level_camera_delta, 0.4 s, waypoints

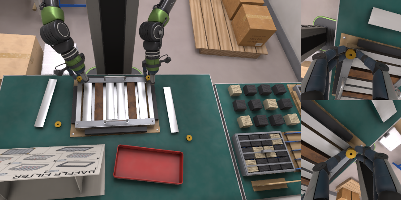R -201 821 506, 0 100 2, -77 -1 64, 22, tips 0 -20 146, 12 18 147, -12 20 146. L 107 821 536, 1 100 2, 25 2 -97, 23, tips 0 21 146, 12 -20 147, -12 -19 147. Base. Camera 877, 12 88 45, 99 -14 0

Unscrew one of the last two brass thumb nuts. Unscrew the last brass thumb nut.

R500500498498510500494t500504500i500496500m500497500 L499500499498510501494t500499500i500503500m500504500 B500500500
